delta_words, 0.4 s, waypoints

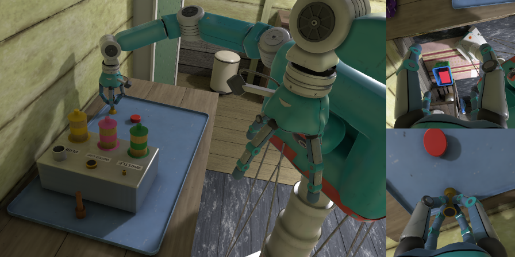R -234 626 1033, 0 100 1, -99 0 -15, 12, tips 0 -14 123, 13 0 123, 0 11 124, -13 0 124. L 165 297 364, 0 100 0, -44 0 90, 126, tips 0 73 123, 73 0 123, 0 -73 123, -73 0 123. Base. Camera 679, 7 57 82, 99 -12 0

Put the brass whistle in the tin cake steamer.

R left 1 up 3 close 12t500508497i488500494m500487493r512500494 L tipaway 0
